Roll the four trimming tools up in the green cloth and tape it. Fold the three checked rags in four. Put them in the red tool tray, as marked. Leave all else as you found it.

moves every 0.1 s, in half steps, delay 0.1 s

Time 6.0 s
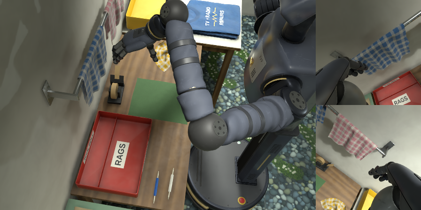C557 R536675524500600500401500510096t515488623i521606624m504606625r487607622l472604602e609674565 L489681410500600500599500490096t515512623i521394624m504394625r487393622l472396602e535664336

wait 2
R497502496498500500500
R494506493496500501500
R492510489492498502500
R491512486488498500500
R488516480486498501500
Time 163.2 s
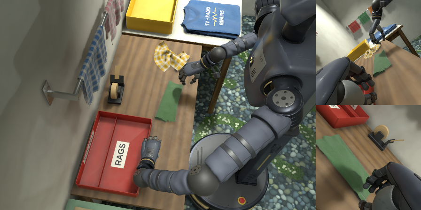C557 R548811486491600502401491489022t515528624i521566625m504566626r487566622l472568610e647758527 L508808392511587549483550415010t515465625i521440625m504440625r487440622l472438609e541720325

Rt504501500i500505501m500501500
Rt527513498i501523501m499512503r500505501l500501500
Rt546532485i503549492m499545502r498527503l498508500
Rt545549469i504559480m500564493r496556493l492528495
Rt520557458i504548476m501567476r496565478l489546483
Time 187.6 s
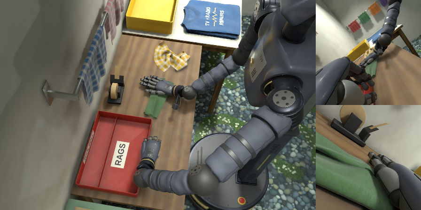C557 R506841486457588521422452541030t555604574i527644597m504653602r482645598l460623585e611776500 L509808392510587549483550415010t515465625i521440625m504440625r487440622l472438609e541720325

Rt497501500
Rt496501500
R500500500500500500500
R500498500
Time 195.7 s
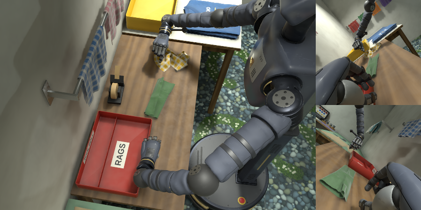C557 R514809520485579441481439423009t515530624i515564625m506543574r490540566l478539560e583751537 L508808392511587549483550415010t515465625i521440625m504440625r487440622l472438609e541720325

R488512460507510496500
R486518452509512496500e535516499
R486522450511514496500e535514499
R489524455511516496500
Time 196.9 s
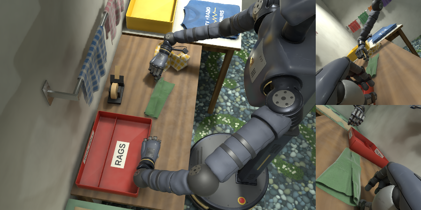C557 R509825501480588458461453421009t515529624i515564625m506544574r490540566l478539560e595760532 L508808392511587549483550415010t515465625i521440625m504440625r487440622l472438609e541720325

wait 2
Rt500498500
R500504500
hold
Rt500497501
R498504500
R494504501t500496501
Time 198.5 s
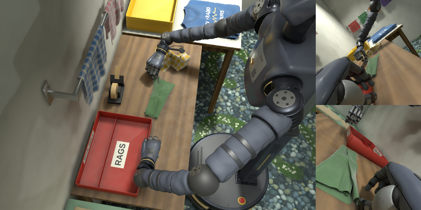C557 R505825502480588457461453421007t517531625i515564625m506544574r490540566l478539560e589760530 L509808392510587549483550415010t515465625i521440625m504440625r487440622l472438609e541720325

R473504509t496492501
R473504509t496492501
R475504509t496492501
R483504507t496492501
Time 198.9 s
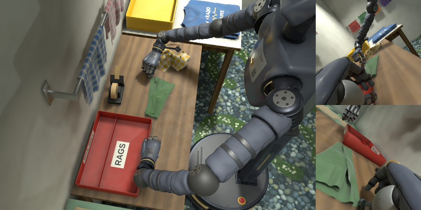C557 R499825504480588458461453421009t516530625i515564625m506544574r490540566l478539560e581758528 L509808392510587549483550415010t515465625i521440625m504440625r487440622l472438609e541720325

R489504504
hold
hold
R500504502t496492500 L501500506498498500500t500501500i500499500m500499500r500499500
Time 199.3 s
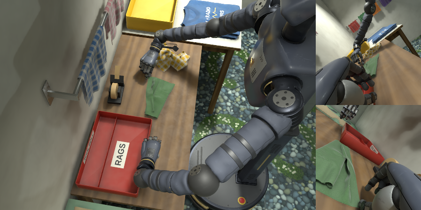C557 R497825505480588458461453421010t515529625i515564625m506544574r490540566l478539560e578756526 L509808392510587549483550415010t515465625i521440625m504440625r487440622l472438609e541720325

R500502502 L502498512498494500500t500504500i500496500m500496500r500496500l500497500
R498498502 L506494521496486501500
R500494502t498494501 L508490531492480500500t500504500i500497500m500497500r500497500l500496500
R500492500500500502500 L512488540490476500500t500505500i500496500m500496500r500496500l500495500
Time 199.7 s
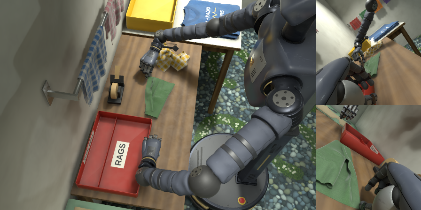C557 R497824505480588458461453421014t513525624i515564625m506544574r490540566l478539560e578757527 L509807395507588547489548413017t515469625i521437625m504437625r487436622l472435609e542718322

R502490500t500499501 L515488546490472500500
R502488498t502504500 L515488546490470500500t500506500i500494500m500494500r500494500l500494500
R499488496t503506499 L513490546490472500500t500503500i500497500m500497500r500497500l500497500
R499490496t503505499 L511492545488472500500t500507500i500493500m500493500r500493500l501493500
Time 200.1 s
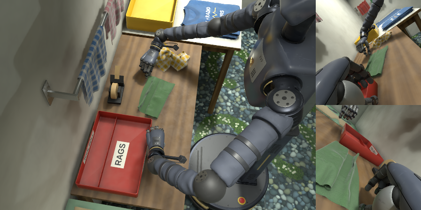C557 R497822505479588458461453421014t513524625i515564625m506544574r490540566l478539560e581757528 L512805404498591540507540409028t515475625i521432625m504432625r487431622l472429609e545716318

R501492496 L513494546488470500500t500503500i500497500m500497500r500497500l501497500
R500494490 L511494545489470498500t500508500i500492500m500492500r500493500l500493500
R500496480t500501500 L511494543489472498500t500503500i500497500m500497500r500497500l500498500
R499496464 L511496543489472496500t500508500i500493500m500493500r500493500l500494500
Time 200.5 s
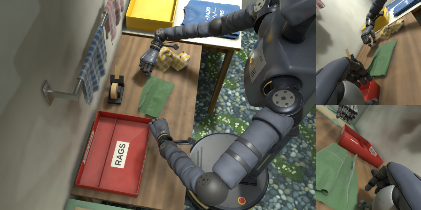C557 R497821503479588458461453421011t515528624i515564625m506544574r490540566l478539560e582758528 L514804413492595531527532409041t515481625i521425625m504425625r487425622l472422609e546719318

R496496450 L511496543491470494500t500503500i500498500m500498500r500497500l500497500
R494496440 L509496543491470494500t500508500i500493500m500493500r500493500l500494500
R495496434 L509498543489472496500t500503500i500497500m500497500r500497500l500497500
R496496431 L509498545489472496500t500508500i500492500m500492500r500492500l501495500
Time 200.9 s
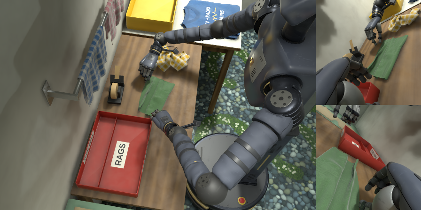C557 R496820492479588458461453421010t515529624i515564625m506544574r490540566l478539560e584760526 L516803422490597522547524415054t514488625i521419625m504419625r487418622l472417609e547727322

R497498437 L509498543491470496500t501503500i500497500m500497500r500497500l500497500
R496498450e500504492 L509498545491470496500t501508500i500493500m500493500r500493500l500493499
R496498462e499502494 L510498547489472494500t500504500i500496500m500496500r500496500l500498500
R499502476 L508498549490472492500t500509500i500491500m500490500r500491500l500493498
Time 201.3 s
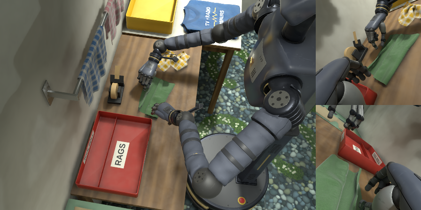C557 R495819481479588458461453421010t515529624i515564625m506544574r490540566l478539560e585762523 L518803430490598514563517424064t515493625i521414625m504414625r487413622l472411609e546734329

R501506484 L508502551490472492500t500504500i500496500m500496500r500496500l500496499
R500508492 L509504553492472491500t500510500i500490500m500490500r500490500l500491496
R501512494 L509502555492472491500t500505500i500495500m500495500r500495500l500495498
R501512494 L508504551492474491500t500509498i500492499m500490500r500490500l500493496
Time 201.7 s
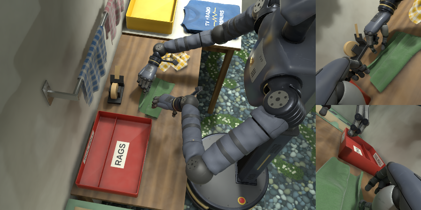C557 R495820477479588458461453421010t515529624i515564625m506544574r490540566l478539560e585763522 L520803441494600506578508438082t515502625i521405626m504405625r487404622l473405607e542742343

R501512496 L507504545494478493500t500505499m500495500r501495499l499494497
R502510498 L504502532497484495500t500506499i500494499m500494500r501494499l499494497
R502506500 L504502518497490496500
L502500508r500498500
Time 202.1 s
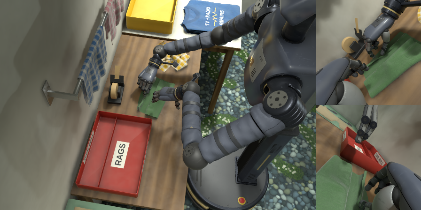C557 R495823476479588458461453421010t515529624i515564625m506544574r490540566l478539560e584763520 L521804450499600501587501451096t515510624i521396625m504396625r488395621l472397603e541747356

hold
R500500500
hold
hold
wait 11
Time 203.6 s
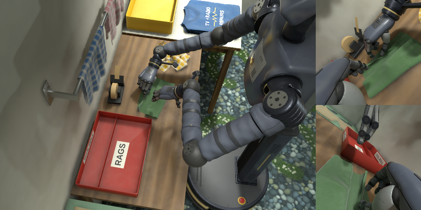C557 R495823476479588458461453421010t515529624i515564625m506544574r490540566l478539560e584763520 L522804451500600500588500453096t515512623i521394624m504394625r488393621l471395602e541748358

L500500500
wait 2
L499502506
R500498500 L497504513500498500500e495498517
R498494500 L495508526500496500500e496502531
R496492501 L493514536500494500500e499508543
R495494503 L494522542500492498500
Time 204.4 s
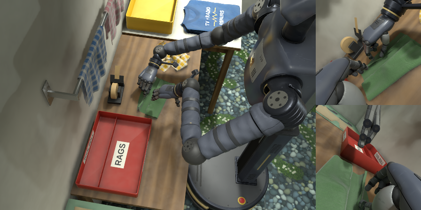C557 R495823476479588458461453421010t515529624i515564625m506544574r490540566l478539560e584763520 L521805455500600500589500455096t515512623i521394624m504394625r488393621l471395602e541748364

R493494504502500500500 L493524544498490498500
R491496504 L491528545500490500500
R491498504 L490530543500492500500
R489500504 L491534537500492500500
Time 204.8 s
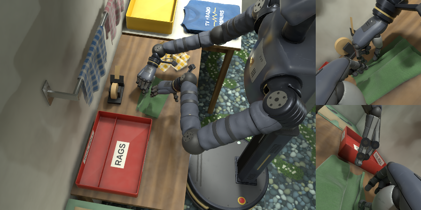C557 R494822477479589459461454420010t515529624i515564625m506544574r490540566l478539560e583762520 L519811464501600500592499461096t515512623i521394624m504394625r488393621l471395602e543752375

R487502505 L493534534500494500500
R483508507 L494536530500496502500
R483514507 L495532524
R485512505 L497524515e504500520
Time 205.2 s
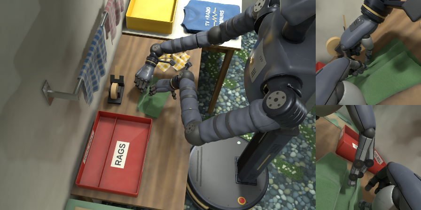C557 R491823478479589459461454420010t515529624i515564625m506544574r490540566l478539560e580762519 L517817471501600499593499464096t515512623i521394624m504394625r488393621l471395602e545753382

R491508504 L497516507
hold
hold
R500500500
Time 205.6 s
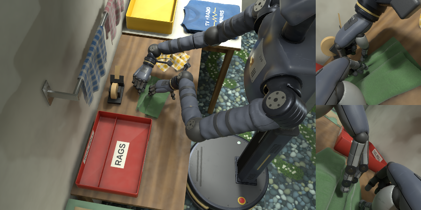C557 R489824479479589458461454420010t515529624i515564625m506544574r490540566l478539560e576761517 L517821473500600499593499464096t515512623i521394624m504394625r488393621l471395602e546754385

hold
L500500500
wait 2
R502502500
R500506500
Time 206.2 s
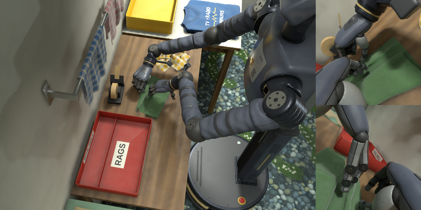C557 R489824479479589459461454420010t515529624i515564625m506544574r490540566l478539560e576761517 L517821473500600499593499464096t515512623i521394624m504394625r488393621l471395602e546754385

R500510500
R500510500
R502510500
Rt500496501
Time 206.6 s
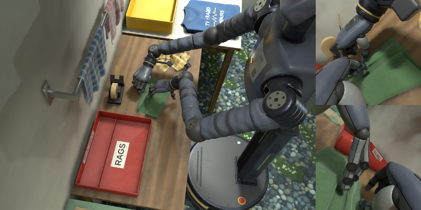C557 R489825479479589459461454420007t515532624i515564625m506544574r490540566l478539560e575760516 L517821473500600499593500464096t515512623i521394624m504394625r488393621l471395602e546754385

hold
Rt500494501
Rt499493502
hold
Rt499492502
R502510498t499492502
Rt499491502
hold
Rt499490502
hold
R502510498t499489501
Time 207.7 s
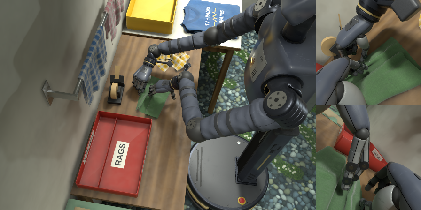C557 R489825479479589459461454420008t515531624i515564625m506544574r490540566l478539560e575760516 L517821473500600499593500464096t515512623i521394624m504394625r488393621l471395602e546754385

hold
Rt499489501
R502510500t499489502
Rt499489502
hold
Rt499488502
L498502500500500498500
L496502501498500492500
L495502503495500487500
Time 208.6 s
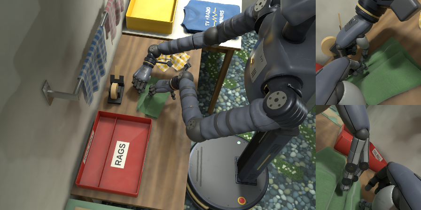C557 R488825479479589458461454420009t515530624i515564625m506544574r490540566l478539560e575760516 L517821473501600499593499464096t515512623i521394624m504394625r488393621l471395602e546754385

L495504503495500485500
Rt499488502 L496504503494500483500
L496508501495500485500
L496510503496500489500
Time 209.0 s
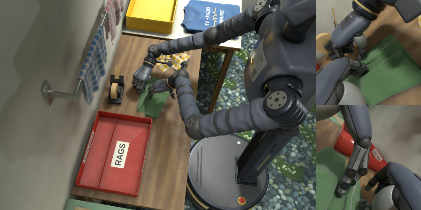C557 R488825479479589458461453420009t515530624i515564625m506544574r490540566l478539560e575760516 L517822473511599496593488465096t515512623i521394624m504394625r488393621l471395602e545752388

L502510500
R502510502 L506508499
Rt498487502 L511506496
L515502493
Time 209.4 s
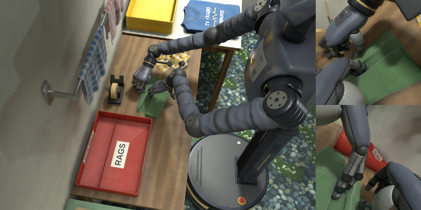C557 R488825479479589458461453420010t515529624i515564625m506544574r490540566l478539560e575760516 L518824473516598494592483465096t515512623i521394624m504394625r488393621l471395602e546752389

L517500493
L515500493
Rt498488502 L515502495
L515502495
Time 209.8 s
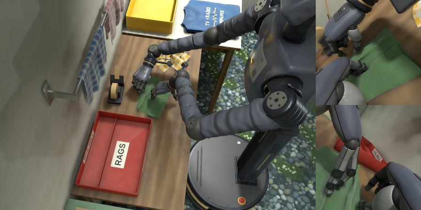C557 R488825479479588458461453420010t515529624i515564625m506544574r490540566l478539560e575760516 L521824471516599494592483465096t515512623i521394624m504394625r488393621l471395602e546754386

L509502496
hold
hold
R502510502
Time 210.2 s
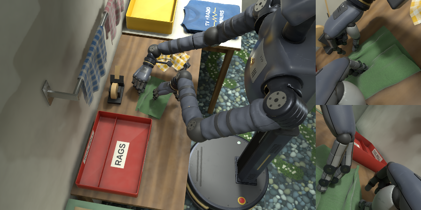C557 R488825479479588458461453420010t515529625i515564625m506544574r490540566l478539560e575760516 L523824471516599494592483465096t515512623i521394624m504393625r488393621l471395602e547754386

hold
hold
L498502502
hold
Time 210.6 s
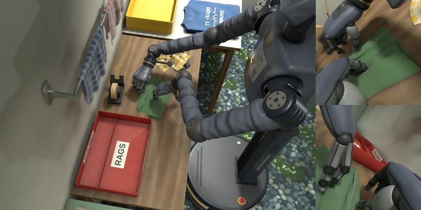C557 R488825479479589458461453420010t515529625i515564625m506544574r490540566l478539560e575761516 L523824470516599494592483465096t515512623i521394624m504394625r488393621l471395602e547754386

hold
hold
L504500499
L509502496
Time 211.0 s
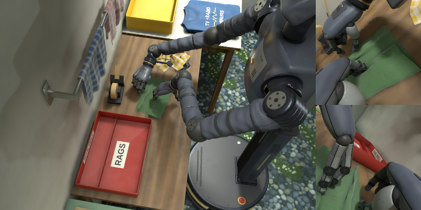C557 R488825479479588458461453420010t515529625i515564625m506544574r490540566l478539560e575761516 L523824471516598494592483465096t515512623i521394624m504394625r488393621l471395602e547754386

L511502496
L511502496
L509502496
Rt498489501 L509502496e497498495
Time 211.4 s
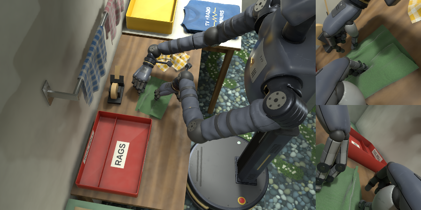C557 R488825479479588458461453420010t515529625i515564625m506544574r490540566l478539560e575760516 L525824470516599494592483465096t515512623i521394624m504393625r488393621l471395602e547755385

hold
hold
hold
Rt498489501 L502500500
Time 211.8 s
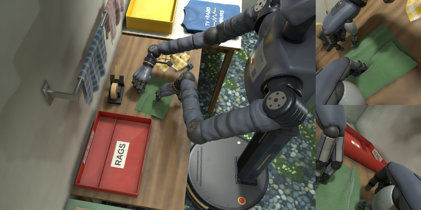C557 R488825479479589458461453420010t515529625i515564625m506544574r490540566l478539560e575761516 L527824469516599494592483465096t515512623i521394624m504394625r488393621l471395602e547755384

L506500499
L509502496
L509502496
L507502496
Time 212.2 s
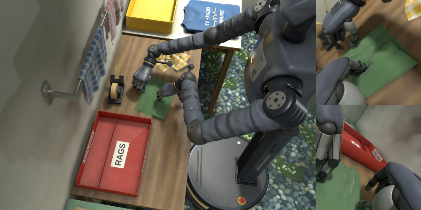C557 R488825479479589458461453420010t515529624i515564625m506544574r490540566l478539560e575761516 L528824469516599494592483465096t515512623i521394624m504394625r488393621l471395602e547755383

L508502498
L508502498
R503512504 L507500496
Rt498490501 L507500496
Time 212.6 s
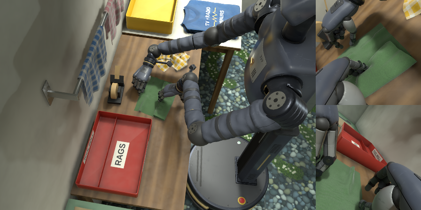C557 R488825479479589458461453420010t515529624i515564625m506544574r490540566l478539560e575761516 L530824468516599494592483465096t515512623i521394624m504393625r488393621l471395602e548756383

R502510502 L507502496
L510502498i499501500
L509502496
hold
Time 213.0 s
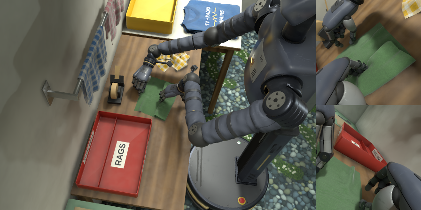C557 R488825479479589458461453420010t515529624i515564625m506544574r490540566l478539560e575761516 L532824467516599494592483465096t515512623i521393624m504393625r488393621l471395602e548756382

R502510502 L500502500i500502501m500501500
hold
hold
Lm500502500
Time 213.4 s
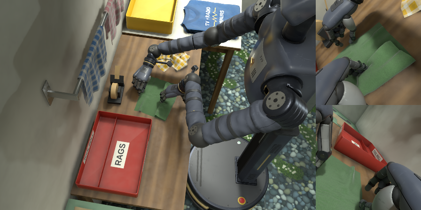C557 R488825479479589458461453420010t515529624i515564625m506544574r490540566l478539560e575761516 L532824467516599494592483465096t515512623i521393624m504393625r488393621l471395602e549757381

hold
Li501502501
Rt499490502
R500500500
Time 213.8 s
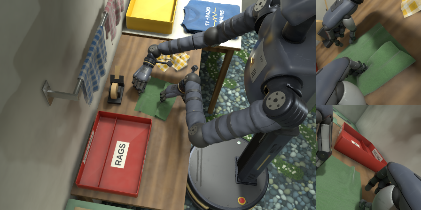C557 R488825479479589458461454420010t515529624i515564625m506544574r490540566l478539560e575761516 L532824467516599494592483465096t515512623i521394624m504394625r488393621l471395602e549757381

R504498499
R510498500498498500500
R516500499
R521502494t500496500 Lm500500501
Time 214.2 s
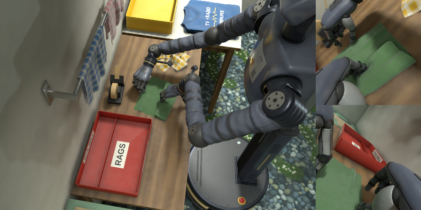C557 R490824478479588458462453420015t513524625i515564625m506544574r490540566l478539560e577761517 L532824467516599494592483465096t515512623i521395624m504394625r488393621l471395602e549757381

R525504491t501498500
R525504491t501500500
R519508492t502500500
R513514495t502501500
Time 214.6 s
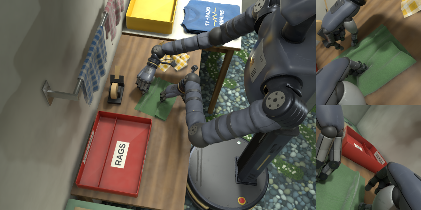C557 R494824477479588458462453420014t513525625i515564625m506544574r490540566l478539560e582763519 L532824467516599494592483465096t515512623i521395624m504394626r488393621l471395602e549757381

Rt502501500
Li500501500
R505508497500500498500t503498501
Rt503498501
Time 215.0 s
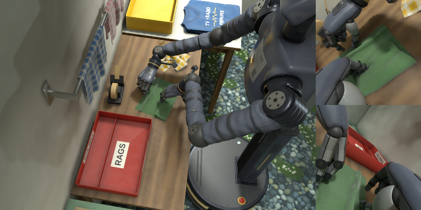C557 R495825477479588458462453420010t514529624i515564625m506544574r490540566l478539560e583763518 L532824467516599494592483465096t515512623i521395624m504394626r488393621l471395602e549757381

Lm500500499
Rt503497501
Li499500500
R502508498t503496501
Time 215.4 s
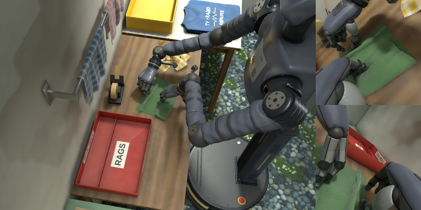C557 R495825477479588458462453420008t515530624i515564625m506544574r490540566l478539560e583763519 L532824467516599494592483465096t515512623i521395624m504394625r488393621l471395602e549757381

R502510498 Li500501500
R504512497 Li500502500
R504512497t502495501 Li500503501
Rt502494501 Li500504501
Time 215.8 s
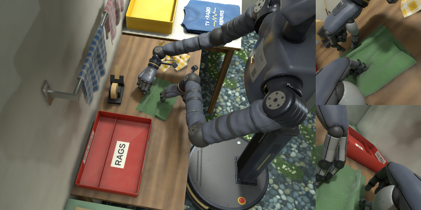C557 R495825477479588458462453420007t516532624i515564625m506544574r490540566l478539560e583763518 L532824467516599494592483465096t515512623i521396624m504394625r488393621l471395602e549757381

R503512495 Li500505502
Rt502492502 Li500505501
Li500505501
Li500504501
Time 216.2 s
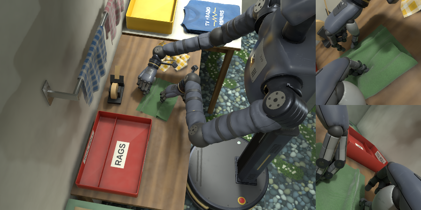C557 R495825477479588458462453420007t516532624i515564625m506544574r490540566l478539560e582763518 L532824467516599494592483465096t515512623i521401626m504394625r488393621l471395602e549757381

Rt501491502
Li500498500
Rt501491502 Li500496499
Rt501490502
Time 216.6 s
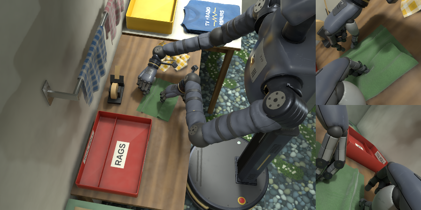C557 R495825477479588458462453420008t516531624i515564625m506544574r490540566l478539560e582763518 L532824467516598494592483465096t515512623i521401626m504394625r488393621l471395602e549757381

Li500495499
R504514497 Li500495499
Rt501490502
hold
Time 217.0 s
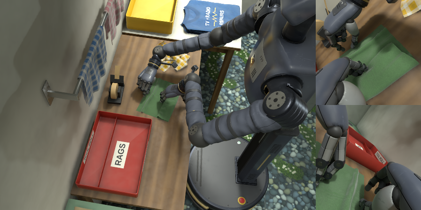C557 R495825477479588458462453420008t516531624i515564625m506544574r490540566l478539560e582763518 L532824467516598494592483465096t515512623i521395624m504394625r488393621l471395602e549757381

Rt501489502 L500500500
Rt500489502 L504500497
Rt500488502 L505502497
L505502497
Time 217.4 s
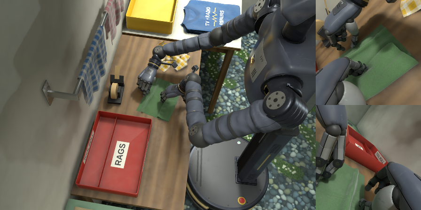C557 R495825477479588458462453420008t516531624i515564625m506544574r490540566l478539560e582763518 L533824467516598494592483465096t515512623i521395624m504394625r488393621l471395602e549757381

L505500497
Rt500487502 L505500497
L505502497
L505502497
